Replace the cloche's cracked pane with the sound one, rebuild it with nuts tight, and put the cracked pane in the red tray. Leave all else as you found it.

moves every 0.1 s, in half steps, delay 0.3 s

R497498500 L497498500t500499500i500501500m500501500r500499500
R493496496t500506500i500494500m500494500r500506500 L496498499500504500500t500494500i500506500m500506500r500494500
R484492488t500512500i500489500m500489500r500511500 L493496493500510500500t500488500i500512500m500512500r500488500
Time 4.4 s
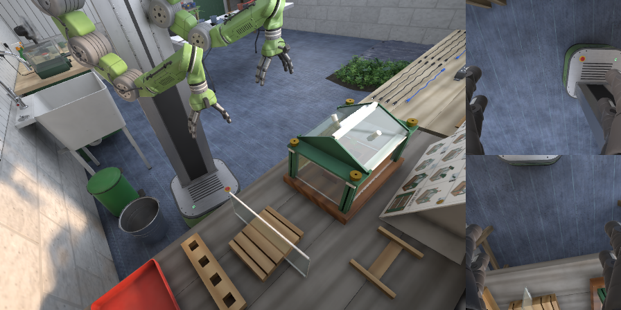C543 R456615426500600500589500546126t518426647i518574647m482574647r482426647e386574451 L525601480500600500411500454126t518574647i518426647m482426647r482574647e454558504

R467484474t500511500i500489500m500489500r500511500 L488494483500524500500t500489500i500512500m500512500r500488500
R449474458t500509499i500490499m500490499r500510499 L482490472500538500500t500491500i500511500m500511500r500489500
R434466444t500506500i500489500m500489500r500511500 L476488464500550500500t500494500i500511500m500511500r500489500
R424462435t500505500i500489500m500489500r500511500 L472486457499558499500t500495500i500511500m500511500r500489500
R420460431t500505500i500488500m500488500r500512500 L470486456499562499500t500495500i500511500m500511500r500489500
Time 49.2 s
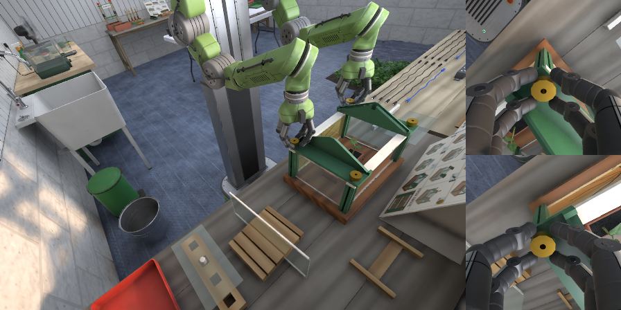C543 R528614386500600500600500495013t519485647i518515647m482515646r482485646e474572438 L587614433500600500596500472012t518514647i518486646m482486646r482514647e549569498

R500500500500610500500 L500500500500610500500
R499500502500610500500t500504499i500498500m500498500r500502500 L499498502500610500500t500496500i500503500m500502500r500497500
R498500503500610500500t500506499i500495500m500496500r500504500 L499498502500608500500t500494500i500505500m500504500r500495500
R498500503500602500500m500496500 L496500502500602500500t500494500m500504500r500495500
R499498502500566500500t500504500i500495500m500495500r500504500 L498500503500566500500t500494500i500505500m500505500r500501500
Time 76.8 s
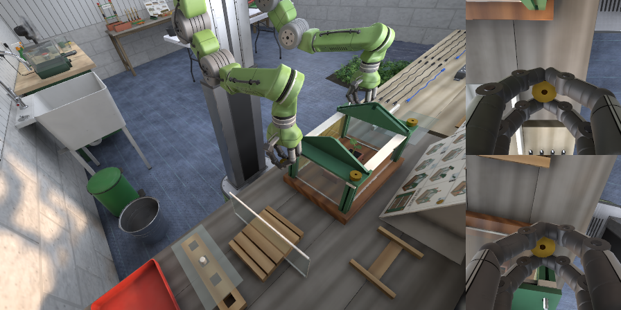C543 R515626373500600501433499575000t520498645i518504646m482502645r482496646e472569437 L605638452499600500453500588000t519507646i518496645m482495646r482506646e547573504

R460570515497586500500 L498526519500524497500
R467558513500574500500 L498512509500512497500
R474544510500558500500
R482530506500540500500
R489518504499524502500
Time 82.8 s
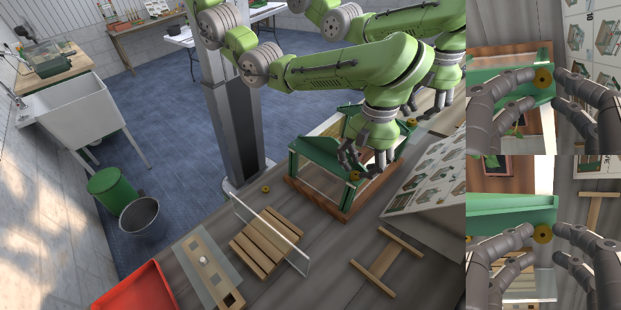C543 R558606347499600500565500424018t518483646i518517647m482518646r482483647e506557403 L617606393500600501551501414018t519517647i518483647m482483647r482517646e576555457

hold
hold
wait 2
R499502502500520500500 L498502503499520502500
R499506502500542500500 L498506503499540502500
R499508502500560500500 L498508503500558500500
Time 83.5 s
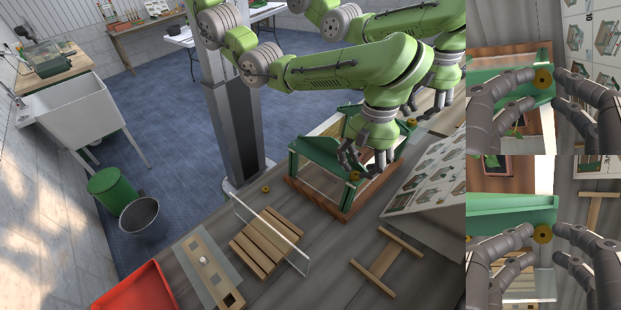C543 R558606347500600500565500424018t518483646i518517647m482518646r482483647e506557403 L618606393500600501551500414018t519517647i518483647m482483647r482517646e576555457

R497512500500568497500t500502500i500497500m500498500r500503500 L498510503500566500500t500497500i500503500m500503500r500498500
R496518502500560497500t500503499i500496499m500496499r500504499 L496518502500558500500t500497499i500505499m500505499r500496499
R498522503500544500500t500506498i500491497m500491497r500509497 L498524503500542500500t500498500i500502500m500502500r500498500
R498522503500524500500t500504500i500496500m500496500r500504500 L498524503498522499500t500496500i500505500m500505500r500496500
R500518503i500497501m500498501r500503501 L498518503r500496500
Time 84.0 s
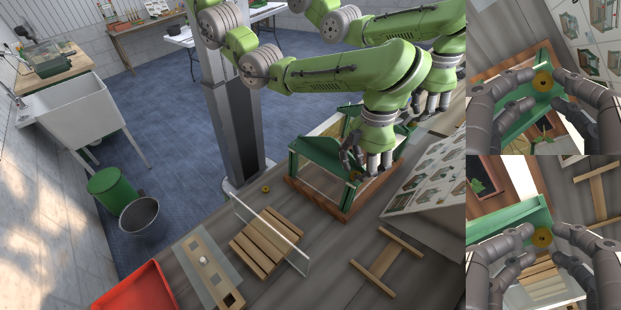C543 R558610347500600500522500402015t518484646i518515647m482516646r482485646e506558403 L617609393500600501507501400014t519515646i518485647m482485647r482515646e576556457

R498512503t500502502i500498502m500499502r500502502 L498510503t500496500i500505500m500505500r500496500
R499502502t500503501i500496501m500497501r500504501 L499502502500500500500t500496500i500505500m500505500r500496500
Rt500505500i500495500m500495500r500499500 Lt500496500i500505500m500505500r500496500
Rt500506500i500495500m500499500 Lt500496500i500505500m500505500r500496500
Rt500502499i500496498m500497498r500505498 Lt500495500r500495500
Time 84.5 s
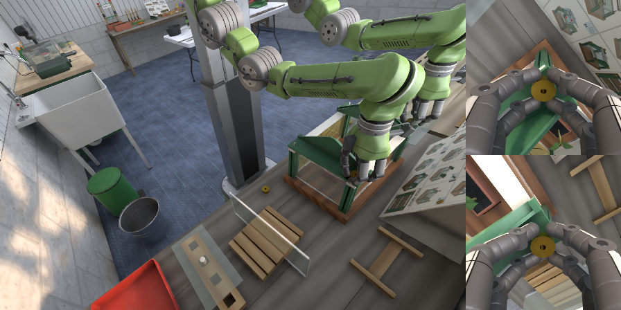C543 R558614347500600500512500401004t518490647i518509647m482511647r482490647e505559403 L617614393500600500497500400003t519510646i518491647m482491647r482510646e575558458

Rt500504497i500492496m500492496r500511496 Lt500499499i500504498m500503498r500498499
Rt500505497i500490495m500490496r500513496 Lt500495498i500510496m500509496r500492497
Rr500511496 L498498503t500491496i500515493m500515493r500487494
Lt500489496i500516493m500516493r500486494
R498496503
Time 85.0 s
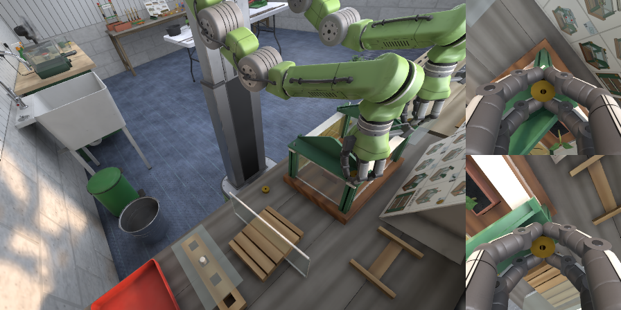C543 R558614347500600500512500401000t519493646i518506646m482507645r482493646e505559403 L617614393500600500497500400000t519507647i518494647m482494647r482507646e575558458

Lr500487494
R499496502
hold
hold
R499496502500456500500 L499498502500456500500
R499496502500412500500 L499498502500412500500
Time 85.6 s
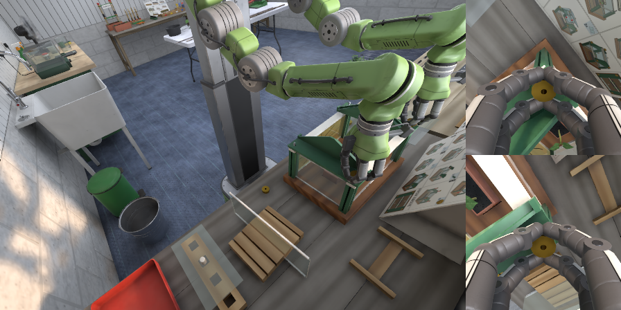C543 R558614347500600500512500401000t519494646i518506646m482506645r482493646e505560404 L617614393500600500497500400000t519506647i518495647m482495647r482506646e575558458

R498496503500392500500t500505498m500493497 L498498503500392500500
R498496503500390500500t500506497i500489495m500492496r500511495 L498498503500390500500e500498500
R498496503498390499500i500488494m500490495r500512494 L498498503500390500500
R499496502500390500500t500507496r500513494 L499498502500390500500
R499496502500390500500 L499498502500390500500
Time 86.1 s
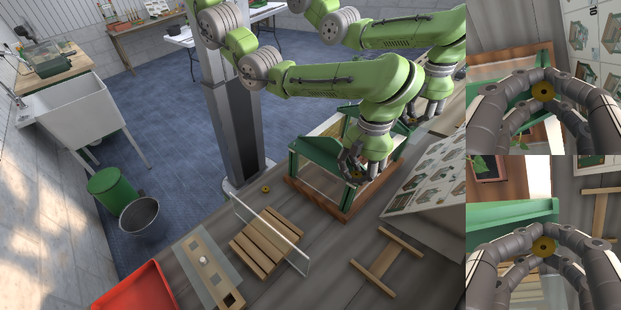C543 R558614347500600500572500431000t519494646i518506646m482506645r482493646e505559404 L617614393500600500561500421000t519506647i518495647m482495647r482506646e575557458

R499496502500390500500i500487494 L498498503500390500500
R499496502500390500500 L498498503500390500500
R499496502500390500500 L498498503500390500500
R498496503500388500500 L499498502500390500500e501494498
R498496503500390500500 L499498502500390500500
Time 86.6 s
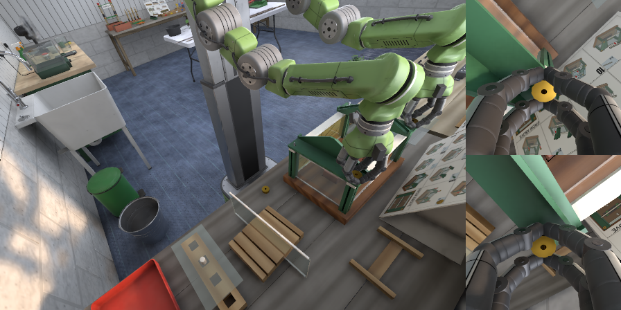C543 R558614347500600500598500522000t519494645i518506646m482506645r482494646e505557403 L617614393500600500600500508000t519506647i518495647m482495647r482506646e575556458

R499496502498390499500 L498498503500390500500
R499496502500390500500 L499498504500390500500
R498496503500390500500e502482497 L499498504500390500500e502494497
R498496503500390500500 L500498503500390500500
R499498502500390500500 L499498502500390500500
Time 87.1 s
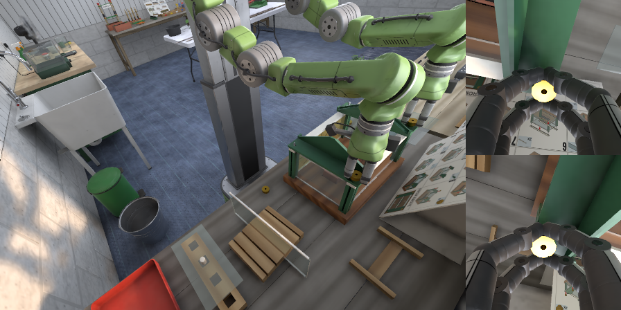C543 R558614347500600500535500594000t519494645i518506646m482506645r482494646e505556404 L617614393500600500549500587000t519506647i518495647m482495647r482506646e575554458

R499498502500390500500 L498498503500390500500
R498496503498390499500 L498498503500390500500
R498496503498390499500 L498498503500390500500
R498498503500390500500 L498498503500390500500
R499498502500390500500 L498498503500390500500
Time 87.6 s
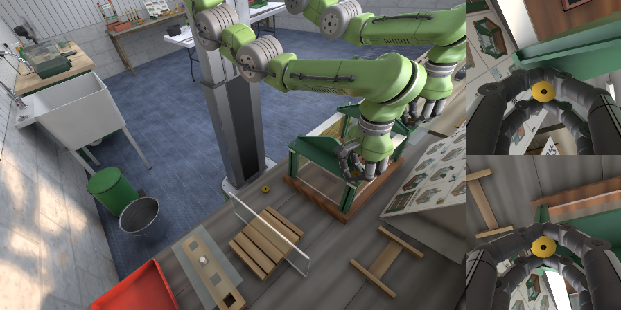C543 R558614347500600500441500581000t519494645i518506646m482506645r482494646e505553404 L617614393500600500454500589000t519506647i518495647m482495647r482506646e575552458

R500496503500390500500 L499498502501388498500
R498496503500390500500 L499498502501390498500
R499496502500390500500 L499498502498390499500e502494497
R499498502500390500500 L498498503498390499500
R498498503500390500500 L498498503500390500500
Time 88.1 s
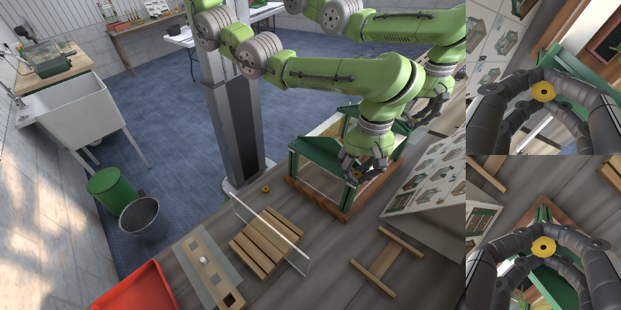C543 R558614347500600500400500495000t519494645i518506646m482506645r482494646e505550404 L617614393500600501401500510000t519506647i518495647m482495647r482506646e575548458

R498496503500396500500i500488494r500512494 L498498503500398500500
R498496503501432498500t500503498i500493496m500495497r500507496 L499498502500434500500t499495497i500509495m500509495r500492496
R499496502t500496500i500502499m500502500r500499499 L499498502500472500500t499502499i500499498m500499498r500501499
Rt500492501i500508500m500508501r500493500 Lt499508500i500492500m500492500r500507500
Ri500509501m500509502r500492501 Li500491500m500492500r500508500
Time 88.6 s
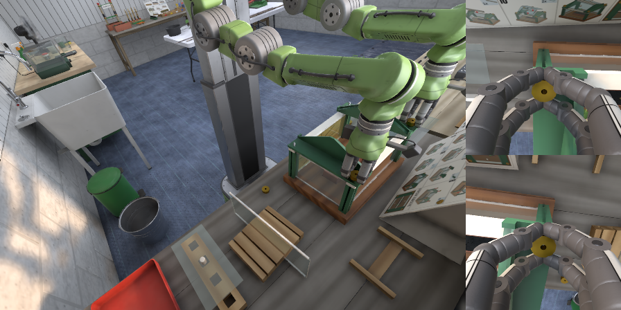C543 R558614347500600500440500420000t519494645i518506646m482506645r482494646e505547404 L617614393500600500428500431000t519506647i518495647m482495647r482506646e575546458

Rt499495501i500508501m500509502r500492501 L498496503t500507500i500491501m500492501r500508501
Ri500503501m500504501r500496501 Lt500502500m500496500r500506501
Rm500501500r500499500 Li500498500r500505501
R499498502500506500500i500499500m500499500 L497500500500508500500
R499498502500544500500 L497500500500544500500i500501500
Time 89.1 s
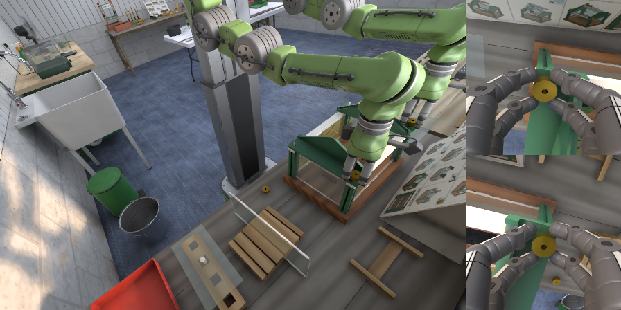C543 R558613347500600500441500419013t518486646i518515647m482516647r482485646e505547404 L617613393500600500430500429014t518515647i518485647m482486647r482514646e575546458

R498498503499584502500 L498500503500584500500
R498500503499606502500 L498500503500606500500
R498500503500610500500r500499501 L498500503498610499500r500501501
R499500502500610500500e502504497 L499496502498610499500r500499500e501518498
R499498502500610500500 L498498503500610500500r500497500
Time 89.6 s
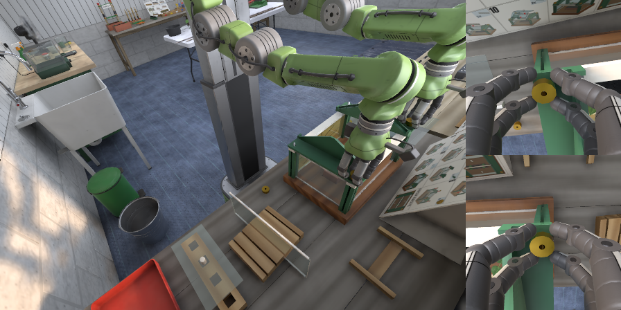C543 R558613347500600500410500457013t518486646i518515647m482515647r482486646e505549404 L617614393499600501404500471013t518515647i518485647m482485646r482517647e575547458

R499496502500610500500 L499498502500610500500
R499496502500610500500 L499498502500610500500
R498498503500610500500 L498498503500610500500
R498500503499610502500 L499498502500610500500
R499498502499610502500 L500498503500610500500
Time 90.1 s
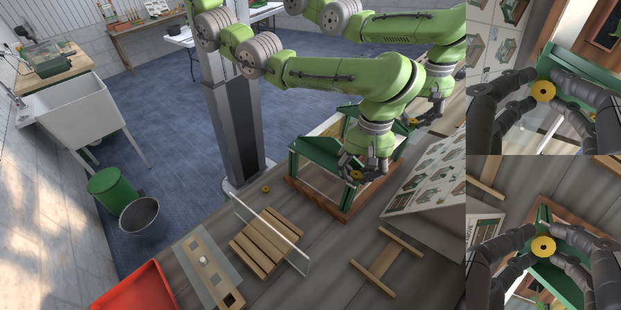C543 R558613347500600500414500552013t518486646i518515647m482515647r482485647e505551404 L617614393500600500423500564013t518515647i518485647m482485646r482515647e575551458

R499498502500610500500 L499498502500610500500
R499498502500610500500 L499498502500610500500
R498498503500610500500 L498498503500610500500
R499500504500610500500 L499498502500610500500
R499500502500610500500e502502497 L498500503500610500500e502514497
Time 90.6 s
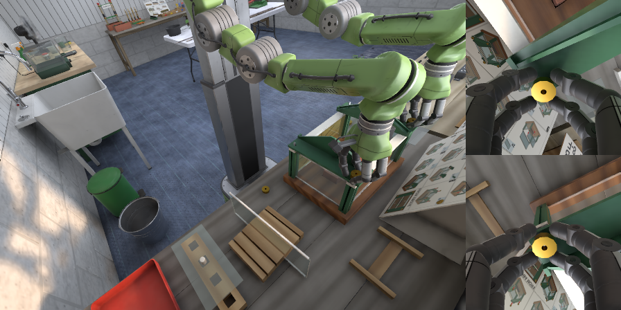C543 R558613347500600500496500600013t518486646i518515647m482515647r482485647e505554404 L617613393500600500511500599013t518515647i518485647m482485646r482515647e575553458

R499498502500610500500 L499498502500610500500
R498498503500610500500 L498498503500610500500
R499498502500610500500 L498500503500610500500
R499498502500610500500 L498500503500610500500
R499498502500610500500i500501500 L499498502500610500500
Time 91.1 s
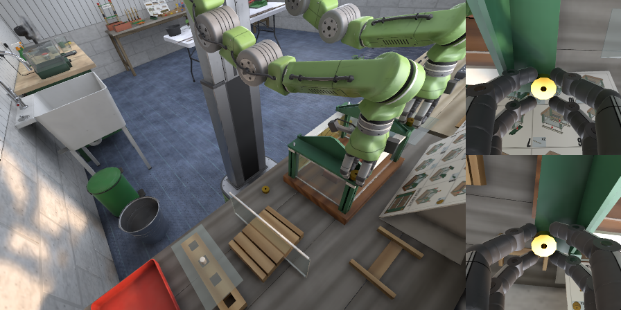C543 R558613347500600500581500558012t518486646i518513647m482515647r482485647e505556404 L617613393500600500589500545013t518515647i518486647m482485646r482514647e575556458

R499498502500610500500 L499498502498610499500
R498500503500610500500 L499498502498610499500
R498498503500610500500 L498500503500610500500
R498498503500610500500 L498498503500610500500m500499501
R499496502500610500500t500502500i500497500m500497500r500504500 L499498502500610500500t500497500i500503500m500501501r500496500
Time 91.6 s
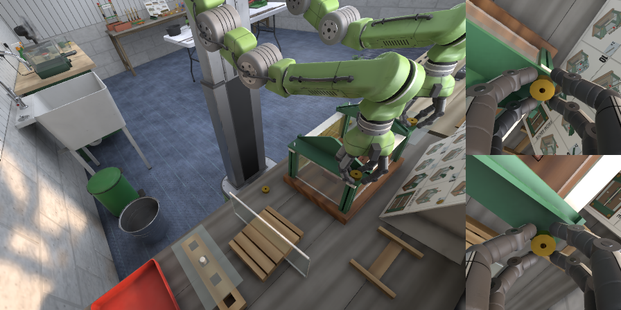C543 R558614347500600500593500464013t518486646i518514647m482515647r482485647e505558404 L617613393500600499587500450013t518515647i518486647m482486646r482514647e575557458

R499498502500610500500t500504500i500495500m500494500r500506500 L499496502500610500500t500495500i500505500m500504501r500494500
R499498502500602500500t500504500i500495500r500506500 L499498502498602499500t500495500i500505500m500505500r500494500
R499498502500564500500t500504500i500495500m500494500r500506499 L499498502498566499500t500495500i500506500m500506500r500494500
R499498502500526500500t501500500i500495500m500494500r500506500 Lt500495500i500501500m500506500r500499500
Ri500495500 L498496503500504500500t500495500m500506500
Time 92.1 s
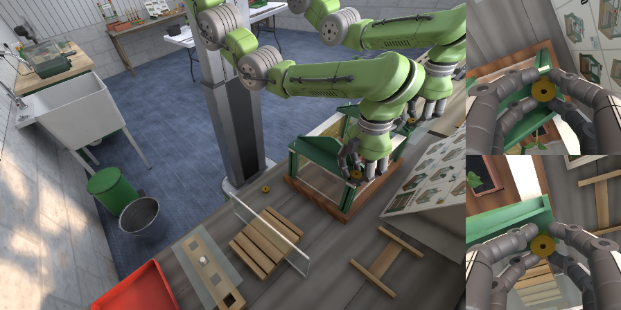C543 R558613347500600500523500403006t518488647i518511647m482511647r482490647e506559403 L617613393499600500508500400005t518510647i518489647m482488647r482510647e576558458

Rt500504499i500495498m500495498r500506498 L498498503t500497499i500506498m500505498r500493498
R498498503t500508497i500490495m500490494r500511494 Lt500493497i500512496m500510495r500487495
Rt500508497 Lt500491495i500515494m500513493r500484493
Rr500511495
Rm500491496 L498496503r500487494
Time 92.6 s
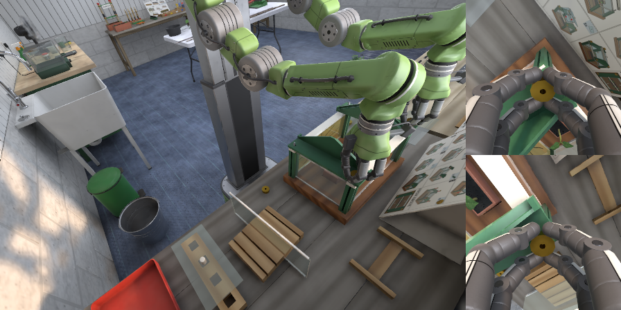C543 R558613347500600500511500401000t519492646i518506646m482506647r482493647e506559403 L617614393499600500497500400000t518506647i518493647m482493647r482506647e575558458

Li500513494
Lm500513494r500487494
hold
Lt500491496r500486494
R498498503498476499500 L498496503500476500500i500514494m500514494
R498498503498434499500 L498496503500434500500m500512494r500488494
R498498503500402500500 L498496503500404500500m500512494r500489494
R499496502500392500500t500505498i500491496m500490496r500511495 L499498502500392500500t499490495
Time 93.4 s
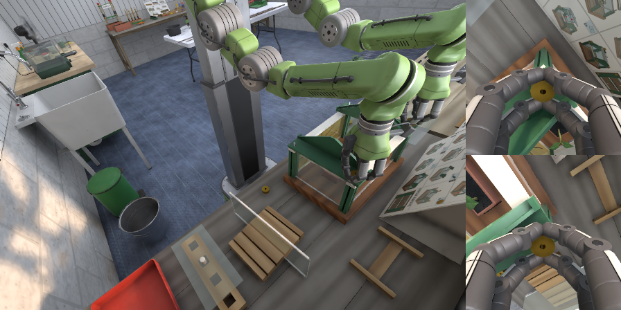C543 R558614347500600500513500401000t519493645i518506646m482506646r482494647e505559404 L617614393499600500498500400000t519506646i518494646m482496646r482502646e575558458

R499498502500390500500t500506498i500489495m500489495r500513494 L499498502500390500500i500514493
R499498502500390500500t499507497i500488494m500487494r500514493 L499498502500390500500
R498498503500390500500 L498496503500390500500e501496498
R498498503500390500500 L498496503500390500500
R499498502500390500500t500507497 L499496502500390500500
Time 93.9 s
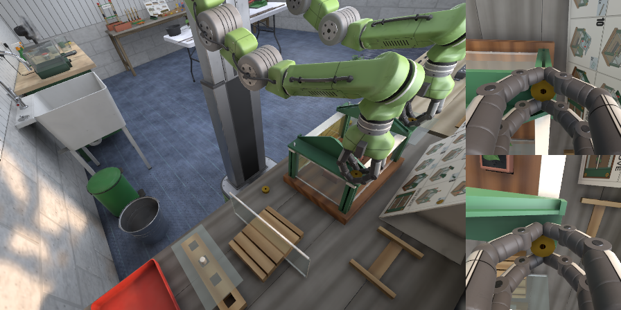C543 R558614347500600500585500447000t519493646i518506646m482505646r482494647e505558403 L617614393500600500576500434000t519506647i518495647m482495646r482502645e575557458

R499498502500390500500 L499498502500390500500
R498496503498390499500 L498498503500390500500
R496496502500390500500m500487494r500515493 L498498503500390500500e501494498
R497496500500390500500i500490495 L498498503500390500500
R499496502500390500500 L499498502500390500500
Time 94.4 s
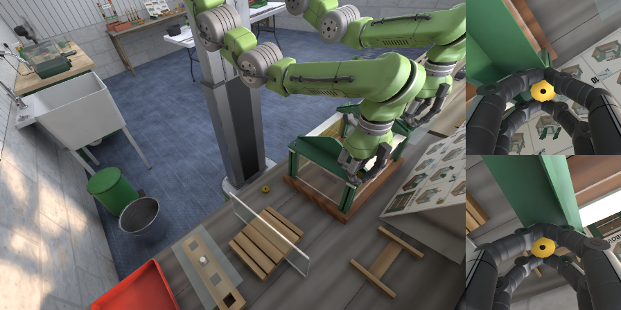C543 R558614347500600500591500541000t519496644i518503645m482505646r482494647e505557404 L617614393500600500596500527000t519506647i518495646m482495646r482501645e575555459

R499498502500390500500 L499498502500388500500
R499498502500390500500 L498498503500390500500
R498498503500390500500 L498498503500390500500e502492497
R498498503500390500500 L498498503500390500500
R499498502500390500500 L499498502500390500500
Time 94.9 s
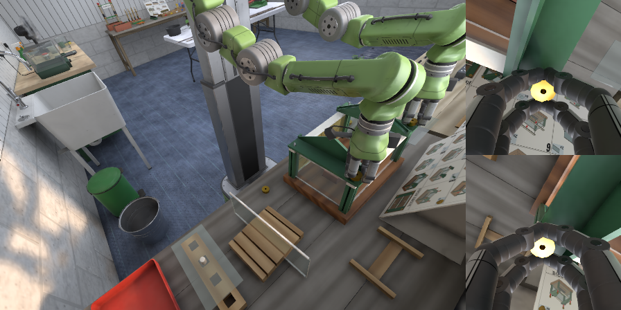C543 R558614347500600501516500599000t519497644i518503645m482505646r482494647e506554403 L617613393500600500530500595000t519506647i518495646m482495646r482502645e575553458

R499498502498390499500 L499498502500390500500
R498498503498390499500 L499498502498390499500
R498498503500390500500 L498498503498390499500
R499498502500390500500 L498498503500390500500e502492497
R499498502500390500500 L499498502500390500500
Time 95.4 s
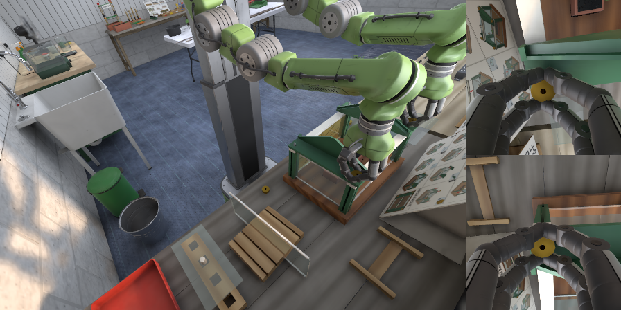C543 R558614347500600500426500568000t519497644i518503645m482505646r482494647e505552404 L617613393500600501437499578000t519506647i518495646m482495646r482501645e575551458

R499498502500390500500 L499498502500390500500
R498498503500390500500 L498498503500390500500
R498498503500390500500 L498498503500390500500
R498498503498388499500 L498498503498390499500
R499498502500412500500t499503499i500492496m500489495r500513494 L498498503500414500500t500495498i500507497m500507497r500495498
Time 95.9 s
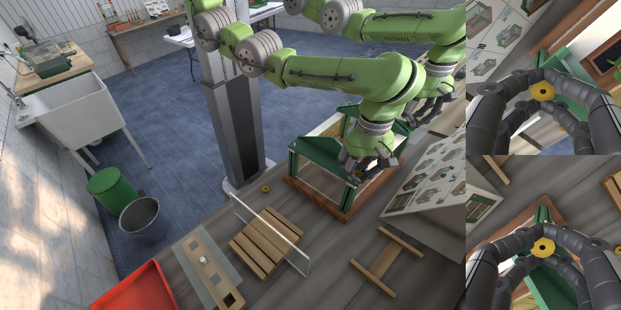C543 R558613347499600500403500476000t519497644i518503645m482505646r482494647e505548404 L617613393500600501400500491000t519506647i518495646m482495646r482501645e575548458

R499496502500456500500t499497500i500500499m500497498r500505497 L499496502500454500500t500499500i500501500m500500501r500499500
R499496502500488500500t499491502i500508501m500506500r500495499 Lt500501500i500499500m500499500r500501500
Rt500489502i500511502m500509501r500492500 Lt500502500i500498500m500498500r500502500
Rt500490502i500511502r500492500 Lt500502499i500498499m500497499r500503499
Rm500506501r500493501 Lt500502500i500497500m500496500r500504500
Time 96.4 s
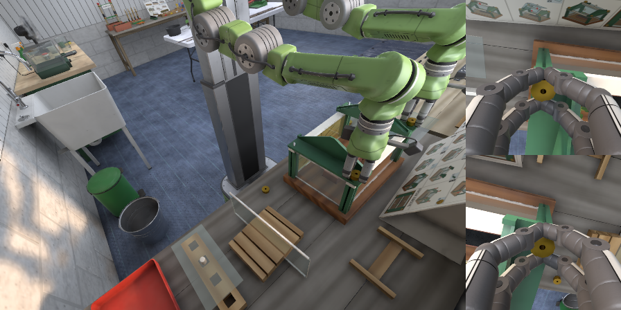C543 R558613347500600500441500419000t519495645i518504645m482506646r482493647e505547404 L617613393500600500430500429000t519507647i518494647m482494647r482502646e575545458

Rt500499500i500503500m500502500r500498500 Lt500507499i500491500m500490500r500513500
Rt500501500i500500499 Li500490500m500490500r500514501
Ri500499500 Lt499504500i500491500m500494500r500514501
Li500497500m500499500r500505501
R499498502500524500500 L498498503500524500500i500501500r500500501
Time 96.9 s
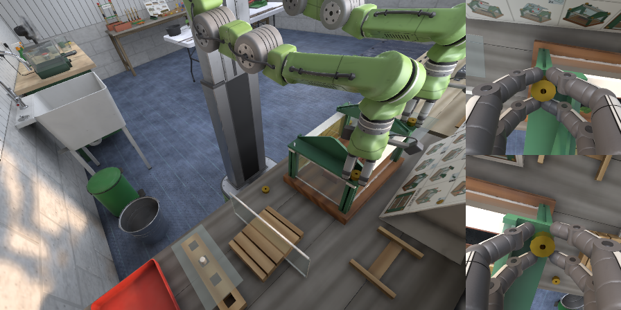C543 R558613347500600500441500419015t519484647i518515647m482514647r482485647e505547404 L617613393500600500429500429008t519513646i518489646m482488646r482510645e575545458

R499498502500566500500e504498495 L498500503500566500500e502514497
R499498502498596499500 L496500502500598500500i500502500m500501500r500498501
R498500503500608500500 L498500503500608500500r500498501
R498498503500610500500 L499496502500610500500
R499498502500610500500 L499498502500610500500r500499500
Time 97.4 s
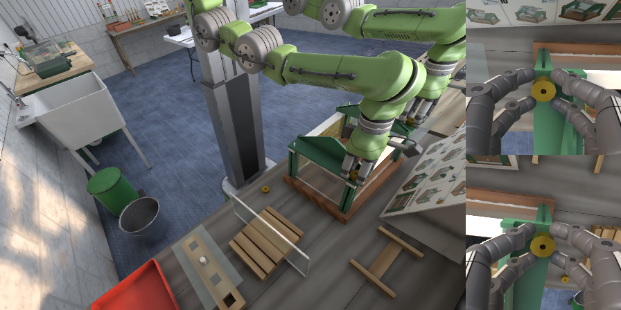C543 R558613347500600500420500440013t519485647i518514647m482514647r482486646e505547404 L617613393500600500412500453014t518515647i518485646m482485646r482516646e575547458

R499498502500610500500 L499498502500610500500
R498498503500610500500 L498500503500610500500
R498498503500610500500 L499498502500610500500
R498500503500610500500 L498498503500610500500
R499498502500610500500 L499498502500610500500
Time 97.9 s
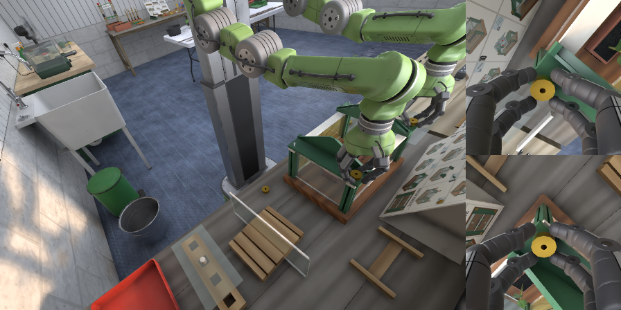C543 R558613347500600500406500534013t519485647i518514647m482514647r482486646e505551404 L617613393500600501412500548014t518515647i518485646m482485646r482514647e575550458

R499498502500610500500 L499500502500610500500
R499498502500610500500 L499498502500610500500
R499500502500610500500 L499498504500610500500
R498498503500610500500 L499498504500610500500
R498498503500610500500 L499498502500610500500
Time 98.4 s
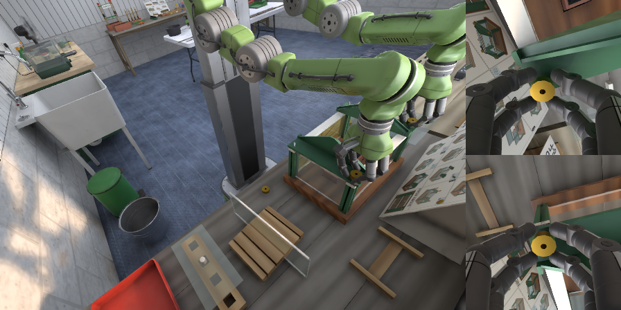C543 R558613347500600500477500597013t519485647i518514647m482514647r482486646e505554404 L617613393501600500492500600014t518515647i518485646m482485646r482514647e575552458

R499498502500610500500 L499498502500610500500
R499498502500610500500 L499498502500610500500
R499498502500610500500 L498500503500610500500
R499498502500610500500 L498498503500610500500
R499498502500610500500i500501500 L499498502500610500500
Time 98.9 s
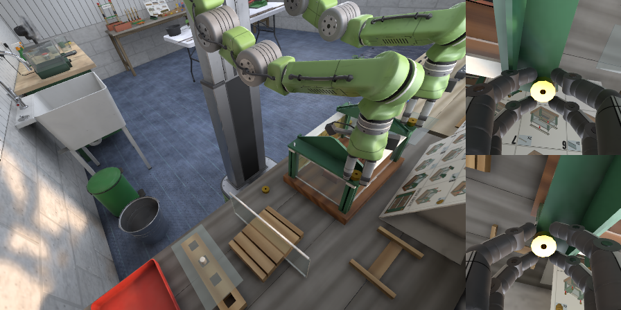C543 R558613347500600500568500573013t519485647i518514647m482514647r482486646e505556404 L617613393500600500579500562014t518515647i518485646m482485646r482514647e575555459

R498498503500610500500 L499498502500610500500
R498498503500610500500 L499498502500610500500
R499498502500610500500 L498498503500610500500
R499498502500610500500 L498498503500610500500m500500501
R498498503500610500500 L499498502500610500500
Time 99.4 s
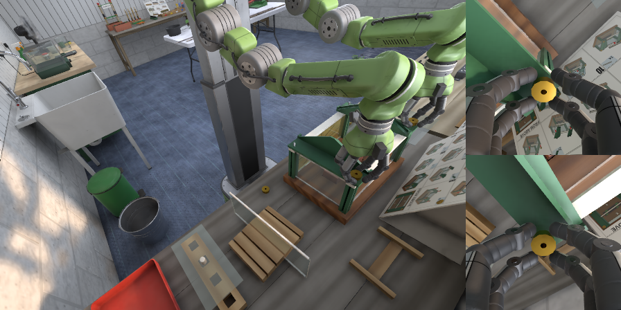C543 R558613347500600500599500483013t519485647i518514647m482514647r482486646e505558404 L617613393500600500595500468013t518515647i518486646m482485646r482514647e575556458

R498498503500610500500t500505500i500495500m500495500r500504500e502498497 L499498502498610499500t500495500i500504501m500504501r500494500e504510495
R499498502498610499500 L498500503498610499500m500505500
R499498502498586499500t500505500i500495500m500495500r500504500 L498498503500586500500t500495500i500505500m500506500r500494500
R498498503500544500500t500501500i500495500m500495500r500505500 L499496502500544500500t500495500i500506499m500506499r500498499
Ri500495500m500495500 Lt500495500i500506500m500506500
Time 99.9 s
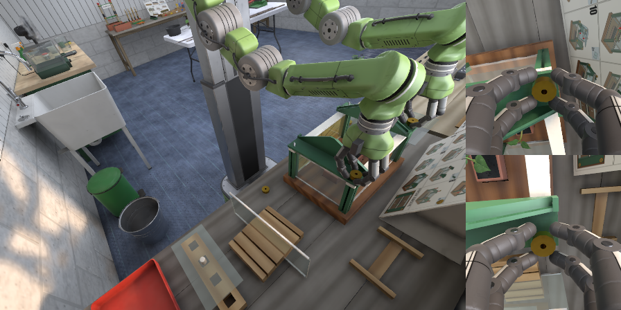C543 R558613347500600500540500408009t519488647i518513647m482512647r482487646e506559404 L617613393500600500526500403010t518512647i518487647m482487647r482512647e575559458

Rt500499500i500495500m500495500r500505500 Lt500495500i500505500
Rt500501499i500498499m500498499r500501499 Lt500497498i500504498m500505498r500494498
R499498502500476500500t500506498i500494497m500493497r500506497 L498500503500476500500t500492496i500510495m500510495r500487496
R499498502500434500500t500509496i500489494m500489494r500511494 L498500503500434500500t500489494i500514492m500515492r500483493
R499498502500402500500t500510496i500486493m500486493r500514494 L498498503500402500500t500489495i500514494
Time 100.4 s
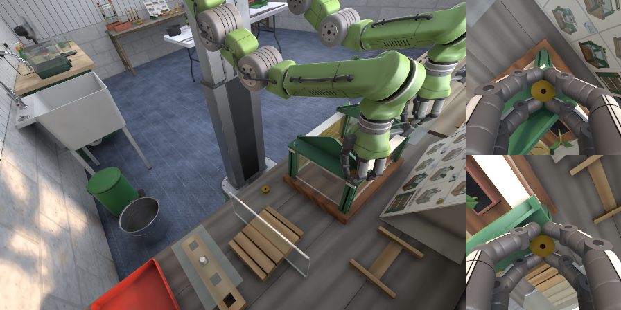C543 R558613347500600500512500401001t519490647i518507647m482507647r482492647e506559404 L617613393500600500496500400000t518507648i518493647m482493648r482509647e575558458

R498498503500392500500t500507497i500488495m500489495r500512495 L498498503500390500500t500491496i500512495m500513494r500487495
R498498503501390498500t500508497i500487494m500488494r500513494 L499498502500390500500t500490496i500513494m500514493r500486494
R498498503501390498500 L499498502500390500500
R499498502500390500500 L498498503500390500500
R499498502500390500500 L498498503500390500500
